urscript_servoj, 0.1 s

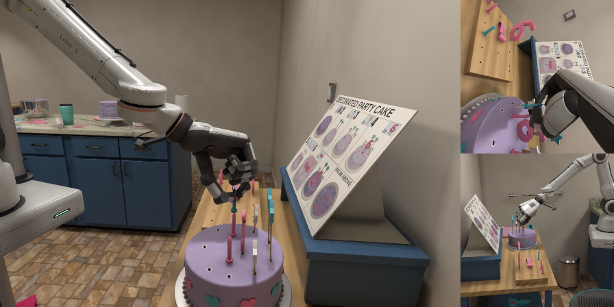R joints -9 11 119 -85 -21 38, 671 164 1041, 51 -15 -84, 42 91 9, 0, tips 24 53 154, 26 78 157, 9 62 100, -14 57 89, -30 56 81. Torso joints 571. Camera 827 -350 1306, -32 91 -28, 94 33 2
servoj([-0.1654, 0.2001, 2.0807, -1.4849, -0.3619, 0.6677])
rq_move(255)
set_thumb([0.024, 0.053, 0.154])
set_index([0.026, 0.078, 0.157])
set_middle([0.009, 0.062, 0.100])
set_ring([-0.014, 0.057, 0.089])
set_little([-0.030, 0.056, 0.081])
set_torso([0.571])

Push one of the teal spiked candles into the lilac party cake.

servoj([-0.1661, 0.1997, 2.0815, -1.4838, -0.3612, 0.6658])
set_thumb([0.025, 0.054, 0.154])
set_index([0.026, 0.077, 0.156])
set_ring([-0.014, 0.057, 0.090])
